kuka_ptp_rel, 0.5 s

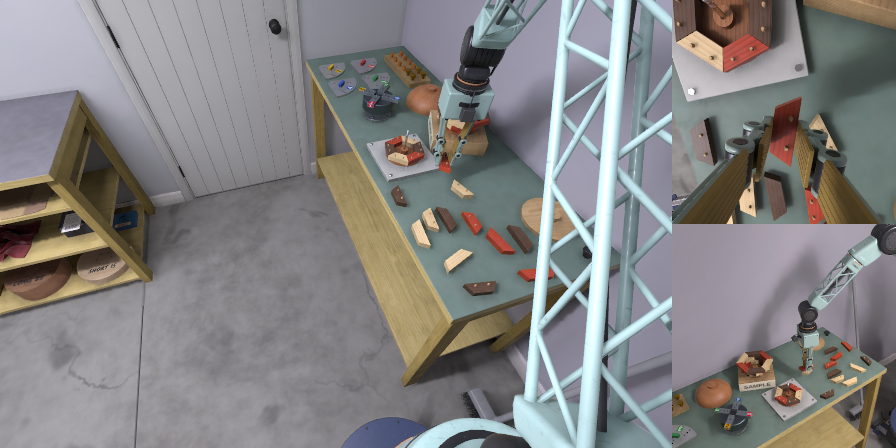R joints 4 50 89 0 42 -7, 890 -63 121, -1 0 -100, 5 -100 0, 29. Torso joints 223. Base. Camera 54 217 795, 62 6 -78, 9 -100 0

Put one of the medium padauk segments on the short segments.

PTP_REL {A1 -2.96, A2 6.53, A3 -15.53, A4 0.08, A5 8.56, A6 25.07}
GRIP(20.4)
